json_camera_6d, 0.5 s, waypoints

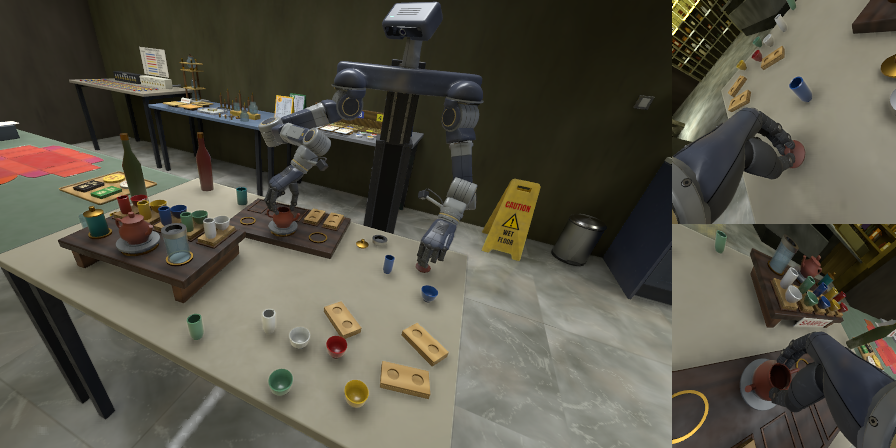R -171 -50 979, -9 87 49, -88 16 -46, 38, tips 15 19 124, 24 71 126, 6 72 125, -10 43 56, -22 42 50. L 270 116 920, -9 87 49, 62 -34 70, 3, tips 16 -35 124, 24 -54 126, 7 -53 126, -10 -40 62, -21 -39 56. Base. Camera 560, 9 -87 -49
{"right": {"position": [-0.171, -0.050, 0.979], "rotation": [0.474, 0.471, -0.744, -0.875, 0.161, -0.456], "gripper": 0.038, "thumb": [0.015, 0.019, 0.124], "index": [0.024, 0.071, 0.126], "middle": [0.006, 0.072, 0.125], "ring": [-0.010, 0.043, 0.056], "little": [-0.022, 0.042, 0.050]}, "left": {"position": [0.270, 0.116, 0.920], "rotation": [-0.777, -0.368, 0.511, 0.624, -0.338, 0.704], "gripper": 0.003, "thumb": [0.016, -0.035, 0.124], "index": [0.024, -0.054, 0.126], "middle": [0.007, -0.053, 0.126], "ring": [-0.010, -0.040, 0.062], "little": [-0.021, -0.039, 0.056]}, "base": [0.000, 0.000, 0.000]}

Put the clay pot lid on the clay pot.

{"right": {"position": [-0.171, -0.057, 0.975], "rotation": [0.474, 0.471, -0.744, -0.875, 0.162, -0.456], "gripper": 0.048, "thumb": [0.015, 0.013, 0.125], "index": [0.024, 0.077, 0.126], "middle": [0.006, 0.078, 0.126], "ring": [-0.011, 0.043, 0.056], "little": [-0.022, 0.042, 0.050]}, "left": {"position": [0.275, 0.054, 0.886], "rotation": [-0.777, -0.368, 0.511, 0.624, -0.338, 0.705], "gripper": 0.000, "thumb": [0.016, -0.044, 0.121], "index": [0.023, -0.048, 0.123], "middle": [0.006, -0.048, 0.123], "ring": [-0.010, -0.041, 0.057], "little": [-0.021, -0.040, 0.053]}, "base": [0.000, 0.000, 0.000]}
